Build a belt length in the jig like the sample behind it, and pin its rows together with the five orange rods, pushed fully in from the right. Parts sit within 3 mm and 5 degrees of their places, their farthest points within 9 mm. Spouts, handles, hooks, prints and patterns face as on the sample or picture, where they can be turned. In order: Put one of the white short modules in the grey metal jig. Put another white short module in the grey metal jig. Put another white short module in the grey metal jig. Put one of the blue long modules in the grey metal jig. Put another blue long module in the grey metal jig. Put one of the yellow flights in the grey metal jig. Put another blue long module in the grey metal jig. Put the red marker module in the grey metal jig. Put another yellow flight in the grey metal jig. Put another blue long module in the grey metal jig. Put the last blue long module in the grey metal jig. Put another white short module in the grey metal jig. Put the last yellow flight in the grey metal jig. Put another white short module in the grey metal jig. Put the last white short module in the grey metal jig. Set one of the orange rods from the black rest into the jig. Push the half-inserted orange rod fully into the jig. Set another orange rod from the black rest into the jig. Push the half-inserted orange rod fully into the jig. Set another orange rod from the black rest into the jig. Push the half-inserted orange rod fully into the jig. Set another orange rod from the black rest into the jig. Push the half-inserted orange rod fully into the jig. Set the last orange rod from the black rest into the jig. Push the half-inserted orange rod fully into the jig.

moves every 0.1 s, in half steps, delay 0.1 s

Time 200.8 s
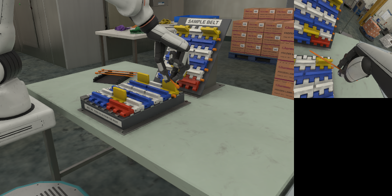C522 R522566462499600500596501527000t521554676i534575678m508575677r486561579l469559572e398469462

R546502439501464499500
R545508436501462499500
R544518437500464500500
R547534434499464499500
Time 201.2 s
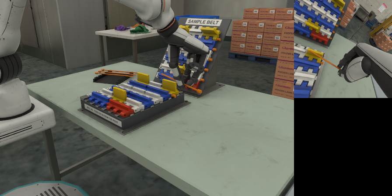C522 R531567450499600501587500549000t521554676i534575678m508575677r486561579l469559572e410475456

R543550442501470499500
R531566455501480499500
R517568472499490499500
R508552488
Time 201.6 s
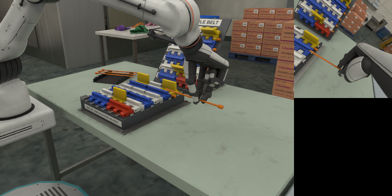C522 R541580437499600501573500569000t521554676i534575678m508575677r486561579l469559572e428492445

R501532499
R497512500
R497502500
hold
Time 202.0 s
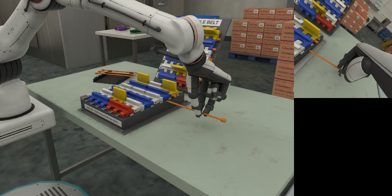C522 R542586435500600500572500569000t521554676i534575678m508575677r486561579l469559572e429494444

hold
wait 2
R497496503
hold
hold
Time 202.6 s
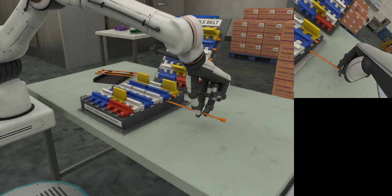C522 R542586436500600500573500569000t521554676i534575678m508575677r486561579l469559572e429493445

hold
R496498502
R495496506
R493494510
R493492510t502520493m500492496
R492494509
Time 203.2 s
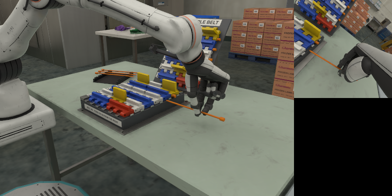C522 R541586437500600500573500569000t521554676i534575678m508575677r486561579l469559572e428492445

R490494507503500500500
R490496507
R490498507500500500500
R491500510
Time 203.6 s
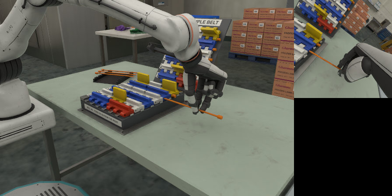C522 R540585439500600501573499569000t521554676i534575678m509576677r486561579l469559572e427491446

R497498500
R500498500
hold
hold
